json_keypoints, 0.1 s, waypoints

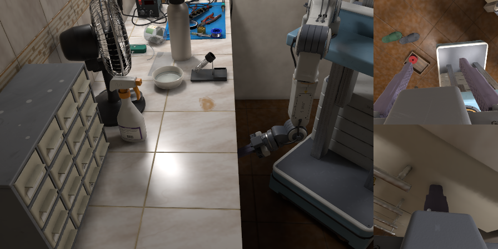R 804 -145 711, 71 -56 -43, -47 -83 31, 0. L 550 262 1084, 0 0 -100, 0 -100 0, 80. Camera 1411 426 1570, -46 -61 -64, -76 65 -7
{"right": {"points": [719.3, -77.8, 763.4, 808.6, -136.6, 708.2, 799.3, -153.2, 714.4]}, "left": {"points": [550.0, 261.9, 1203.5, 550.0, 211.9, 1083.5, 550.0, 311.9, 1083.5]}}

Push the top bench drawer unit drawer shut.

{"right": {"points": [727.2, -86.9, 763.3, 816.6, -145.7, 708.1, 807.2, -162.2, 714.2]}, "left": {"points": [550.1, 261.7, 1203.7, 550.1, 211.7, 1083.7, 550.1, 311.7, 1083.7]}}
